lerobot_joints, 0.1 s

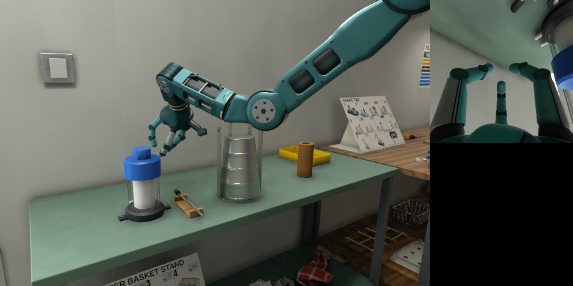R joints -2 42 71 -40 -99 -66, 680 -59 153, 51 -4 -86, 35 92 16, 35, tips 0 -25 152, 22 13 152, -23 13 152. Torso joints 740. Base. Camera 162 677 363, 41 -89 -22, -91 -42 0
{"j1.pos": -1.9, "j2.pos": 41.6, "j3.pos": 71.3, "j4.pos": -39.9, "j5.pos": -99.4, "j6.pos": -66.2, "grip.pos": 24, "thumb_x.pos": 0.0, "thumb_y.pos": -25.4, "thumb_z.pos": 152.5, "index_x.pos": 22.0, "index_y.pos": 12.7, "index_z.pos": 152.5, "middle_x.pos": -22.7, "middle_y.pos": 13.1, "middle_z.pos": 152.1, "t1.pos": 740.1, "forward.pos": 0.0, "left.pos": 0.0, "turn_left.pos": 0.0}

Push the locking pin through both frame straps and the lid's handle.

{"j1.pos": -2.3, "j2.pos": 40.7, "j3.pos": 72.1, "j4.pos": -42.2, "j5.pos": -96.3, "j6.pos": -75.0, "grip.pos": 24, "thumb_x.pos": 0.0, "thumb_y.pos": -25.4, "thumb_z.pos": 152.5, "index_x.pos": 22.3, "index_y.pos": 12.5, "index_z.pos": 152.5, "middle_x.pos": -22.8, "middle_y.pos": 12.8, "middle_z.pos": 152.2, "t1.pos": 740.1, "forward.pos": 0.0, "left.pos": 0.0, "turn_left.pos": 0.0}
